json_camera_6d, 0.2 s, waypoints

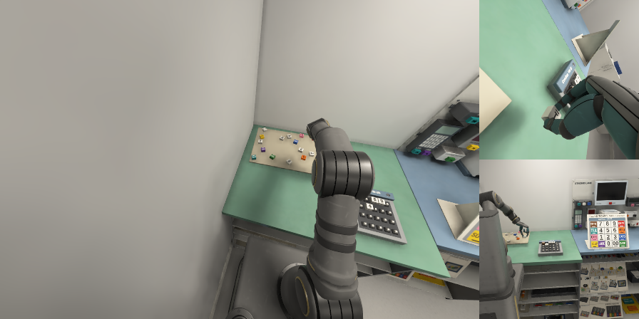R 373 53 675, -5 77 63, 96 22 -18, 8, tips 13 25 104, 13 53 105, 6 38 53. Base. Camera 638, 0 -64 -77
{"arm": {"position": [0.373, 0.053, 0.675], "rotation": [0.275, -0.598, 0.753, 0.960, 0.215, -0.179], "gripper": 0.008, "thumb": [0.013, 0.025, 0.104], "index": [0.013, 0.053, 0.105], "middle": [0.006, 0.038, 0.053]}, "base": [0.000, 0.000, 0.000]}

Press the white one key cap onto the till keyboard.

{"arm": {"position": [0.409, 0.091, 0.645], "rotation": [0.659, -0.425, 0.621, 0.740, 0.516, -0.432], "gripper": 0.000, "thumb": [0.016, 0.055, 0.090], "index": [0.019, 0.025, 0.090], "middle": [0.006, 0.038, 0.053]}, "base": [0.000, 0.000, 0.000]}
